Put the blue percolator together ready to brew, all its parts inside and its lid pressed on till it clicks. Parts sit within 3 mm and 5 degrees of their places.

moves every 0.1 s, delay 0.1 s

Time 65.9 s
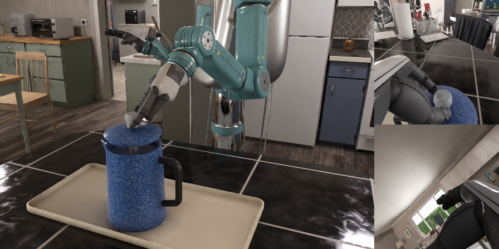C519 R420535630437486424431465563096t515488623i521606624m504606625e534549672 L473555410436576491486500599009t515469624i515436625m507455563e543554487

L501509501
L501510501
L500508501
L500507500
L500507500
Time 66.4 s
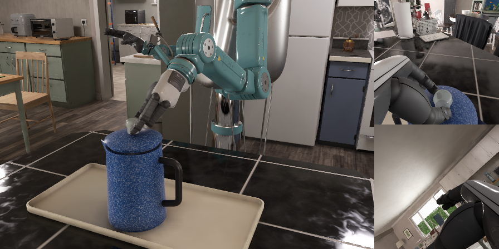C519 R420535630437486424431464563096t515488623i521606624m504606625e534549672 L473558410435575490486500599009t515469624i515436625m507455563e544555490

L500507500
L500507500
L500507500
L500509500
L500511500
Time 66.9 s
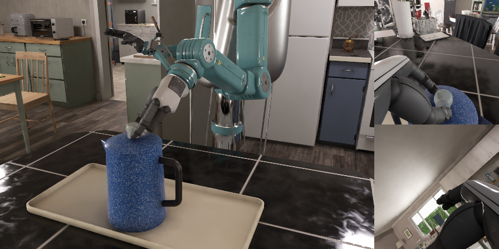C519 R420535630437486424431465563096t515488623i521606624m504606625e534549672 L473561410435575490486501599009t516470624i515436625m507455563e545555491

L499513500
hold
L499512499
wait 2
L499508499
L499504499
